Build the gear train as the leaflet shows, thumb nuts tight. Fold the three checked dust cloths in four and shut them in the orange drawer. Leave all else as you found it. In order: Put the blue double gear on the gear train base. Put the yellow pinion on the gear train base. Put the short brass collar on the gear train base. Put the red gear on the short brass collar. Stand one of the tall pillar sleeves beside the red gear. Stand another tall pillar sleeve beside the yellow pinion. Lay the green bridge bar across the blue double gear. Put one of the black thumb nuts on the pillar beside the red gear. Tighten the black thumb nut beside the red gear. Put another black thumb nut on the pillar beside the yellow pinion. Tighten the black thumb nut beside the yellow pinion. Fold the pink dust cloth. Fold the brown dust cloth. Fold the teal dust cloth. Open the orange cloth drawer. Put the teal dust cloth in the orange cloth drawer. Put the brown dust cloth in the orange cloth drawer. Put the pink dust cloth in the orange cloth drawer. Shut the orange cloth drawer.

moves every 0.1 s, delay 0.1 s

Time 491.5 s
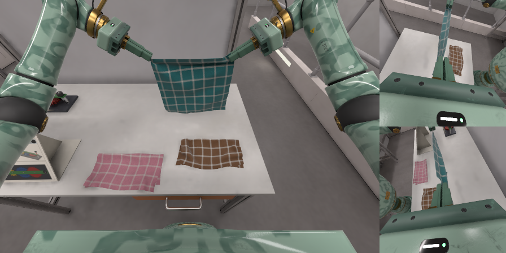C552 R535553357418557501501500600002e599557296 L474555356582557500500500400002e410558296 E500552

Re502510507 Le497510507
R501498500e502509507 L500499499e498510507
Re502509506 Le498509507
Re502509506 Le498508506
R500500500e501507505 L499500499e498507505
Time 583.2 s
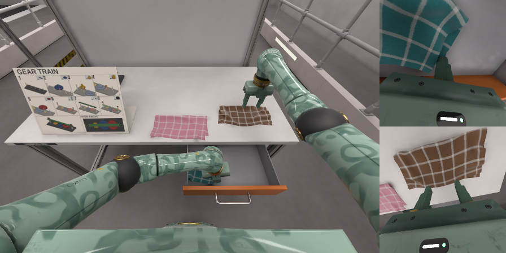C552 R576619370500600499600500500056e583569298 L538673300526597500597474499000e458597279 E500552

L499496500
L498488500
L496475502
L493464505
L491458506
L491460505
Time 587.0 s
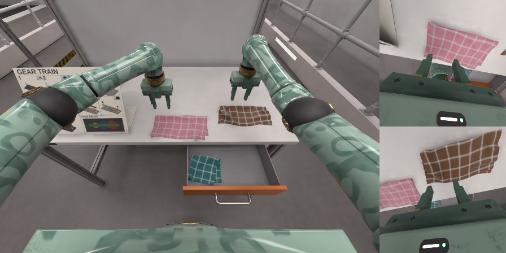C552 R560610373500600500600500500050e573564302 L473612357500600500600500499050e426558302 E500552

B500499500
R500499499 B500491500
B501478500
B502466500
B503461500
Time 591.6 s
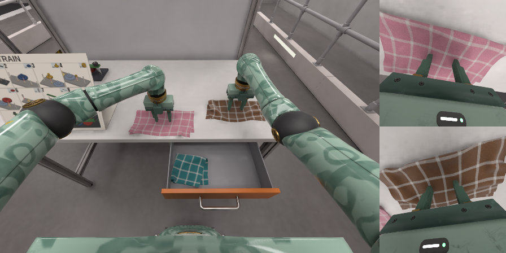C552 R558623370500600500600500500050e569572298 L473626350500600500600500499050e424564298 E500552

R500505500 L500504500
hold
L500501499
hold
hold
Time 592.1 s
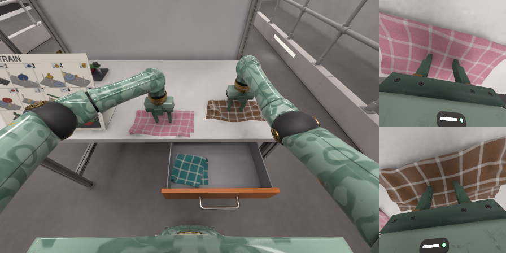C552 R558625370500600501600500500049e568571298 L473628350500600500600500499050e424564298 E500552

R500502499 L500502499
R500503499 L500503499
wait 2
R500503499499500499497 L500503499499499499497
hold
R501503499500500499497 L500503500500500500497
hold
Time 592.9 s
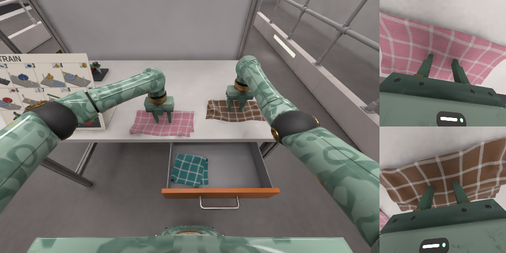C552 R558625370500600501600500500044e569572298 L473628350500600500600500500044e424564298 E500552

R502503499500500499497 L501503499500500499497
R501503499499500499500
R501503499499500499497 L500503499499500499497
hold
R502503499500500499497 L501503500500500500497
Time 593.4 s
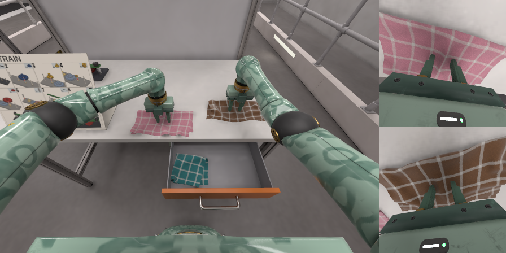C552 R558625370500600501600500500038e568572298 L473628350500600500600500500039e424564298 E500552

hold
R502503500499500499497 L501503499500500500497
R501503500
R501503499500501499497 L500503500499500499497
hold
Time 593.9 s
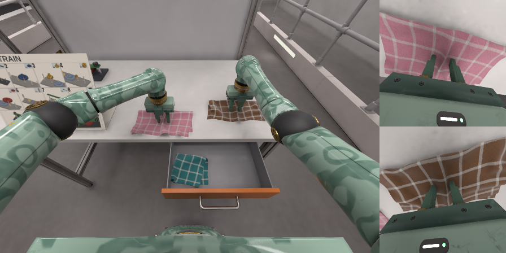C552 R558625370500600501600500500030e568571298 L473628350500600500600500500030e424564298 E500552

R502503499499500499497 L500503499500500500497
hold
R501503499500500500497 L500503500500500500497
hold
R502503499499500499497 L500503499499500499497
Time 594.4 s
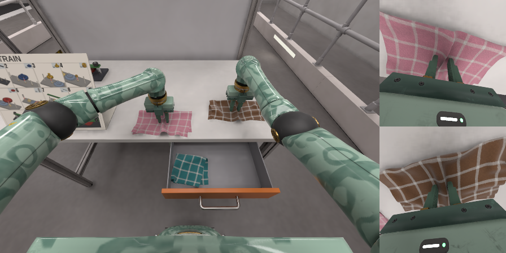C552 R558625370499600501600501500024e569572298 L473628350499600501600501500025e424564298 E500552

R501503500499500499500
R501503500500500499497 L500503500500500500497
R501503499
R501503499499500499497 L501503499500500500497
hold
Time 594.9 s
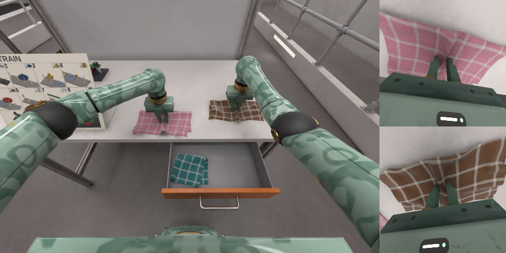C552 R558625370500600501600500500016e568571298 L473628350500600501600500500017e424564298 E500552

R501503499500500500497 L500503499499500500497
hold
R502503499500501499497 L500503500500500500497
R502503499499501499500
L500503500500500500497
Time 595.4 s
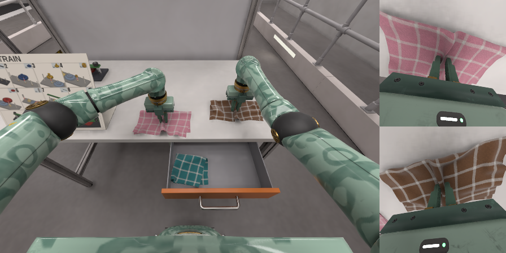C552 R558625370500600501600500499012e568572298 L473628350500600501600500500013e424564298 E500552

hold
L500503499499500500497
hold
L500503500500500500497
hold
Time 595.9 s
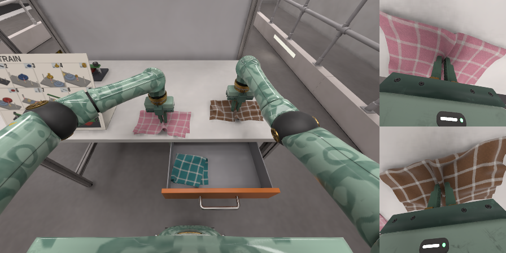C552 R558625370500600500600500499012e568571298 L473628350500600500600500500005e424564298 E500552

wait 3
L499503499500500500507
hold
hold
L500503500499500500507
hold
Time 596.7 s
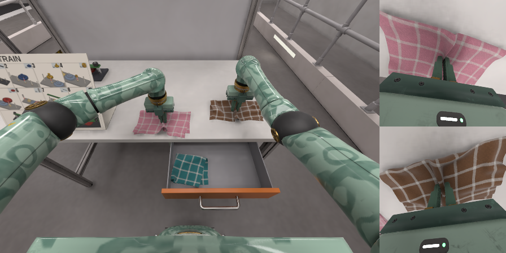C552 R558625370500600500600500499012e568571298 L473628350500600501600500500005e424564298 E500552

hold
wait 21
R501503499500500499497 L500503499500500500505
hold
R501503499499500500497
hold
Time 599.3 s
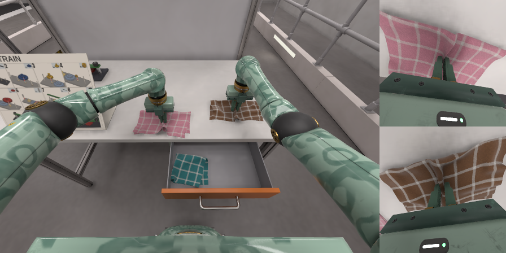C552 R558625370500600501600500499011e568572298 L473628350500600501600500500005e424564298 E500552

hold
R501503499500500499500
hold
hold
hold
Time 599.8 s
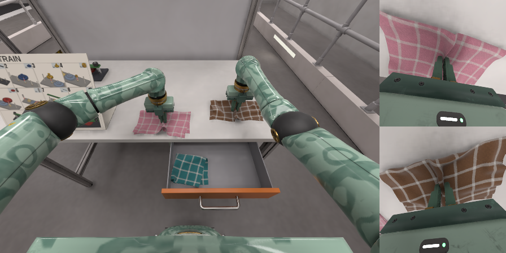C552 R558625370500600501600500500011e568572298 L473628350500600501600500500005e424564298 E500552

R501502499499500500494
R501502499499500500494
R501501500500500500495
R501501500500500499495
R501501499500500499495
hold
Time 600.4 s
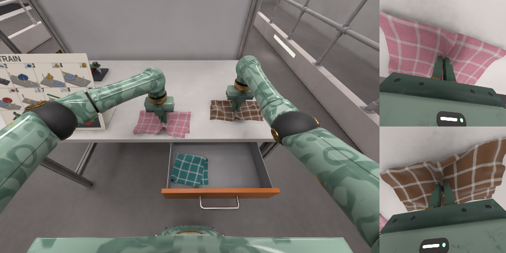C552 R558625370500600500600500500009e568572298 L473628350500600500600500500005e424564298 E500552

hold
R501501500
hold
hold
R500495500 L500497500500500500490
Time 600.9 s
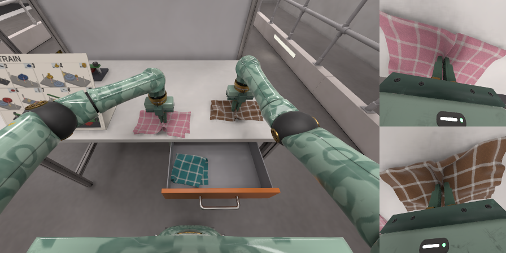C552 R558625370500600500600500500009e568572298 L473628350500600500600500500005e424564298 E500552

R501489500 L499491499
R500486500 L499487499
R500485499 L500485499
R500485499 L500485500
R500486499 L500485500
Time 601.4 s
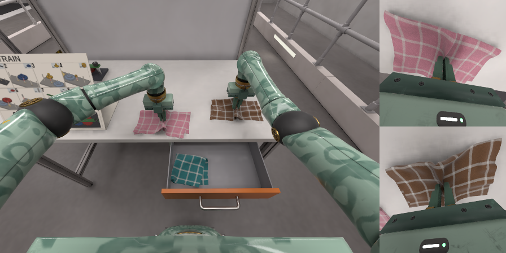C552 R559619370501600500600499500009e569571298 L473622350500600501600500500004e423561298 E500552

R500486499 L500485500
R500486500 L500486499499501500500
R500491500 L500491499
hold
R500500499
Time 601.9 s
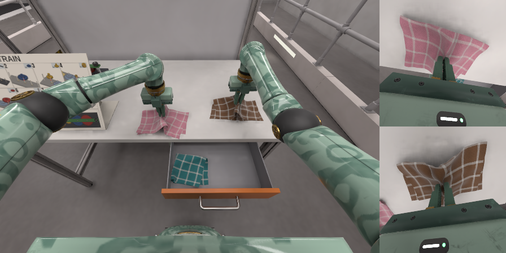C552 R559613370501600500600499500009e569570298 L473616350500600500600500499004e422558299 E500552

hold
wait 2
R500505499
R500510499
R500512499
R500512500
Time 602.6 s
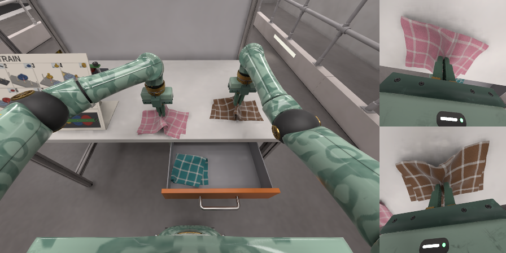C552 R559616370501600500600499500009e569571298 L473616350500600500600500499004e422558299 E500552

R500512500
R499512499
R500512499
R500511499
R500508500
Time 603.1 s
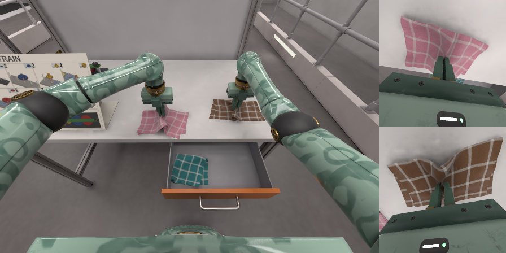C552 R559623370501600500600499500009e568572298 L473616350500600500600500499004e422558299 E500552

R500506499
hold
hold
hold
hold
R500501500500500500521
